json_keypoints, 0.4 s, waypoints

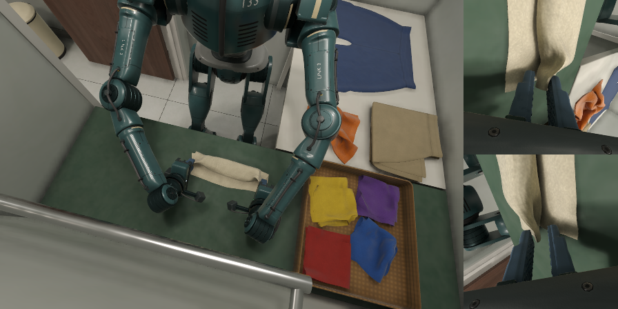R 428 -61 814, -71 9 -70, 70 -9 -71, 18. L 455 200 813, -71 9 -70, -69 9 72, 16. Base. Camera 638 89 1530, -36 -2 -93, -17 99 5
{"right": {"points": [512.5, -71.3, 898.0, 414.6, -59.2, 827.0, 441.1, -62.6, 800.0]}, "left": {"points": [541.0, 188.4, 896.3, 443.0, 201.2, 825.8, 467.9, 198.1, 799.9]}, "base": [0.0, 0.0, 0.000]}

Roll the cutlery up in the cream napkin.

{"right": {"points": [517.6, -71.7, 914.8, 421.2, -60.0, 840.3, 457.1, -64.7, 808.7]}, "left": {"points": [547.0, 188.6, 912.9, 450.0, 201.0, 839.5, 485.1, 196.6, 807.7]}}
